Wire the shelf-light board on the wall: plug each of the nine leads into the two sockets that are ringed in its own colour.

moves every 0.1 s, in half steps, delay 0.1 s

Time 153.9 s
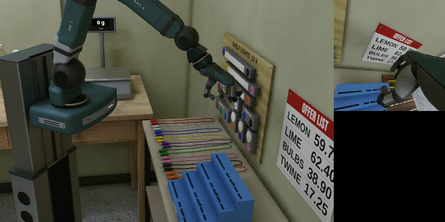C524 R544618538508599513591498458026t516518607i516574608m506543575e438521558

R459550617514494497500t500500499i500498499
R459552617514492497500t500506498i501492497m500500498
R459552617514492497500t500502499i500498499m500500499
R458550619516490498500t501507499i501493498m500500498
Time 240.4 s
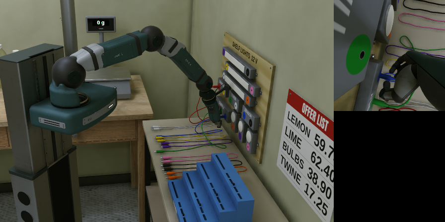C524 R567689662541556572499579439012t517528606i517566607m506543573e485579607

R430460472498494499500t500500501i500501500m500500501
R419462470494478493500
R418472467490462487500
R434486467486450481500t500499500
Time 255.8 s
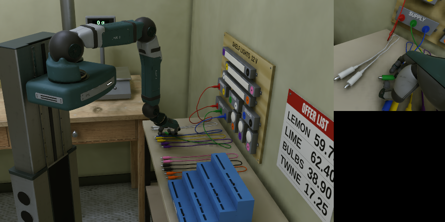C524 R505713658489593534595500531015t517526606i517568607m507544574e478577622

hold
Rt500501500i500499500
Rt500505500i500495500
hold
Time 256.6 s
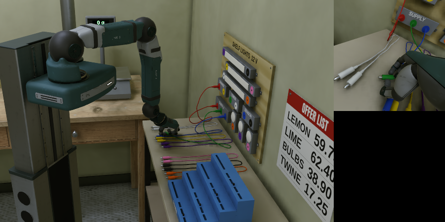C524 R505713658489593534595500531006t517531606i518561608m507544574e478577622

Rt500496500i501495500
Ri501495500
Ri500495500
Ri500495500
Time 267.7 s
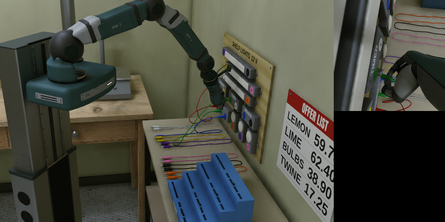C524 R569665652546556569494579440001t517533607i519553609m507546562e487554603

R509500499
R508498501t502512492i503485490m500499501
Rt503515491i504483488
Rt503517489i504481486
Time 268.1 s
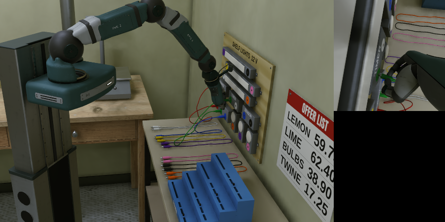C524 R570665652546556569494579439001t516533607i519553609m507545562e487555603

Rt504519487i505479484
Rt504522485i505477482
hold
R505498498t504519488i505480485
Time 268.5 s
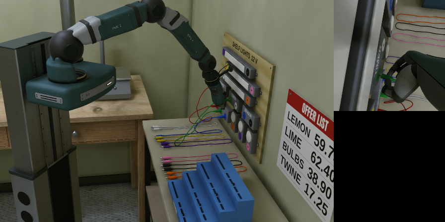C524 R570665652546556569494579439000t516534607i519553608m507545563e487555603

R506496496499498497500t504516489i504482487
R507494494499494497500t504515491i504483489
R507494494499494497500t504513492i504484490
R507494494498494499500i503485490
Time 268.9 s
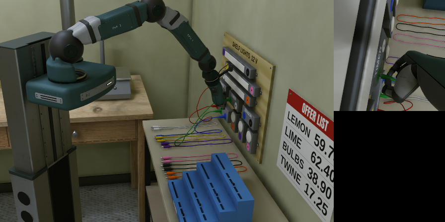C524 R570664652545556570496579439000t516534607i519553609m507545563e487554602

R507492494498496499500t503512492i503486491
hold
R506496500
Rt504511493
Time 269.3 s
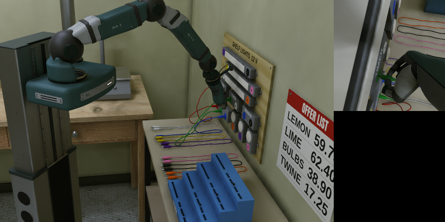C524 R570664651543557570498578438001t516533608i519554609m507545563e487553602

Ri503487492
R504498500
hold
hold
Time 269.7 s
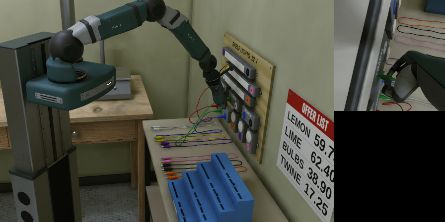C524 R570664651543557570498578438001t516533608i519554609m507545563e487553602

hold
Rt504515490i504483488
R506498500t505522484i506477481
R508498501t505524483i506476480
R510498502
R514498503
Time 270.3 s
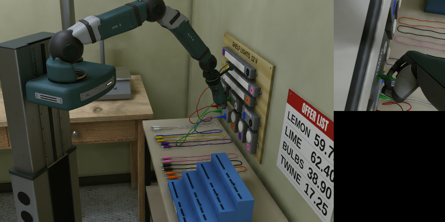C524 R570664651543557570498578438001t517533607i519553609m507545563e487554602

R516498502i506475479
R518498503
R520498504i506476480
R522498505
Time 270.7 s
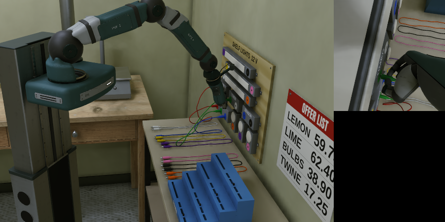C524 R571664651543557570498578438000t516534607i519554609m507545563e488555602

R520498504
R518498503501502498500
hold
hold
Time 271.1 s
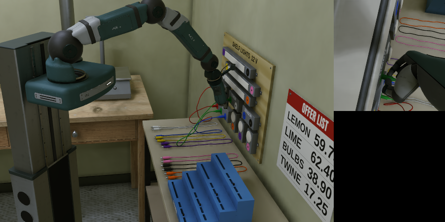C524 R572663651544557570498578438000t515534607i519554609m507545563e488555602

R504498501500500500500t503517491i504482488
R494500500500498500500t501504498i501495498
R492500499t500498500i500501500
R492500499t500496499i500504500
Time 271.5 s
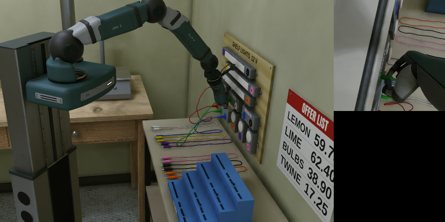C524 R572663651544556570498578438001t516533608i519554610m507545563e487554602

R496500500499500502500t500494499i499509499m500500501
Rt500490499i498515498m500499505
R499498502t501493499i499510498m500498507
R500500500t501500499i499505499m500498508
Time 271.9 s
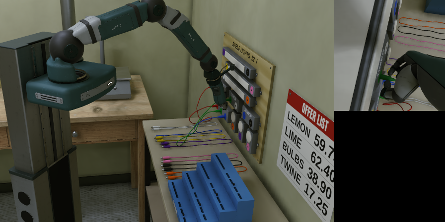C524 R571664651543557570498578438015t516525607i517565608m507544566e487554602

R497498497t501498500i500504500m499500506
R489488485t500499500m499501504
R476476475
R447464470t500499500
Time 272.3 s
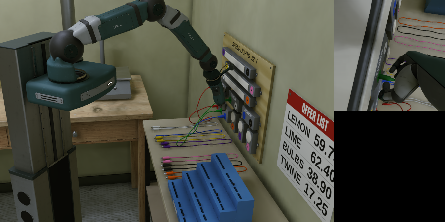C524 R569662649543557570498578438019t517523606i517571608m506543573e486549601

R426460470499494497500m500500501
R415472466492476493500
R419490461486456488500
R434510460481446484500
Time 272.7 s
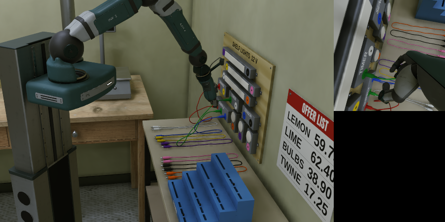C524 R554656643538558572508576435020t517522607i517571608m506544574e479535597

R450524465478442480500
R458532466476440480500
R460532466474438479500
R460530466474440479500
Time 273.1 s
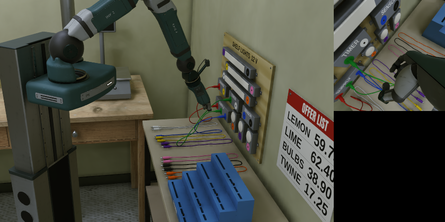C524 R543661635516566574545561435020t517522607i517571608m506544574e480533594

R460528466472440478500
R461528467472442478500
R461530467472442478500
R461530469470442477500
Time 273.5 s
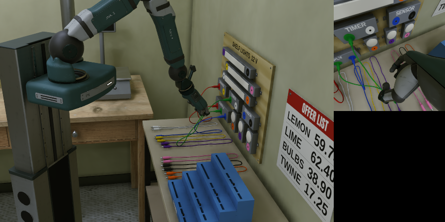C524 R534667628498578562578540452020t517522607i517571608m506544574e481535593

R461528469470442477500
R459528468468442477500
R461528469468444478500
R460528471468444478500
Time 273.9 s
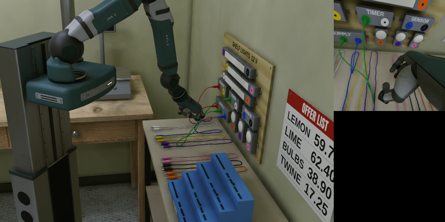C524 R526674620490591541597518483020t517522607i517571608m506544574e483537592

R460526471468444478500
R460526471466446478500
R460528471466446478500
R460528471466446478500
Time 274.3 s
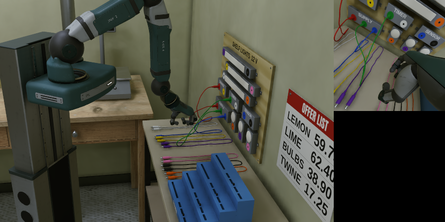C524 R518680613495599515598502519020t517522607i517571608m506544574e485540592

R459528473464446477500
R461526474464446477500
R459528473464446477500
R461538474464448477500
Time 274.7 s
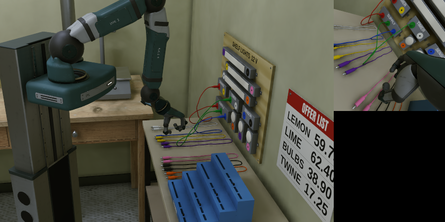C524 R510685606511599490583496555020t517522607i517571608m506544574e488547594

R465552475468454478500
R476566484478468485500
R489574491489484491500
R495564496495494496500
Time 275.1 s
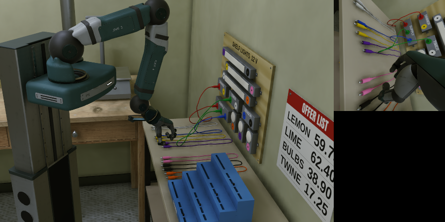C524 R505696601528593477564499577020t517522607i517571608m506544574e492562597

R498544499
R500520500
R500506500
hold
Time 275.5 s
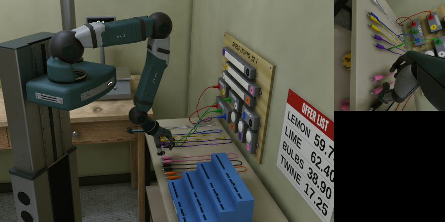C524 R505704601530592476563500578020t517522607i517571608m506544574e493569597

hold
hold
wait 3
R498522499499500502500
R497542501
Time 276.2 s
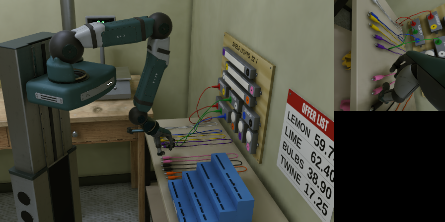C524 R505706601529593476563500578020t517522607i517571608m506544574e494570598

R497542501
R499526502
R500512500
hold
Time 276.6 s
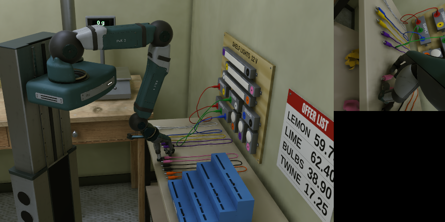C524 R504712601529593476563500578020t517522607i517571608m506544574e494576598

hold
hold
Rt500501500i500499500
Rt501505500i500495500
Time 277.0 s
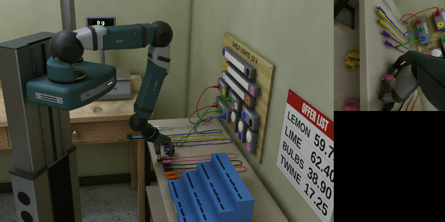C524 R504712601529593476563500578020t517522607i517571608m506544574e494576598

hold
Ri500495500
Rt500502500i501495500
Rt500502500i501495500
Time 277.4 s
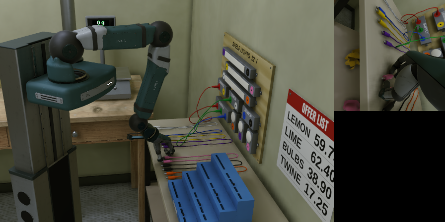C524 R504712601529593476563500578012t518527607i517565608m506544574e494576598

Rt500497500i501495500
Ri500495500
Ri500495500
Ri500495500
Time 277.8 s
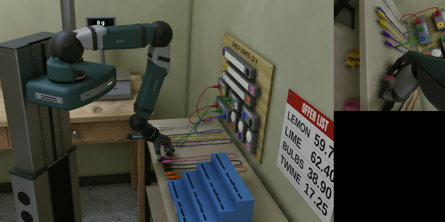C524 R504712601529593476563500578012t517525607i518560608m506544574e494576598

Ri501494500
Ri501494500
Ri501494499
Rt500503499i500498498
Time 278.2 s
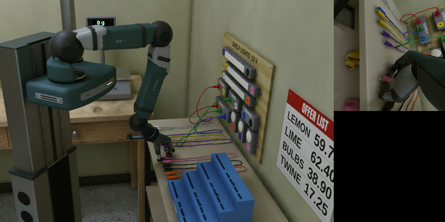C524 R504712601529593476563500578009t517524607i519554609m506544574e494576598

Rt500505498i501498497m500500497
Ri500498498
Rt500504499i500497498m500500497
Ri500496499m500500497
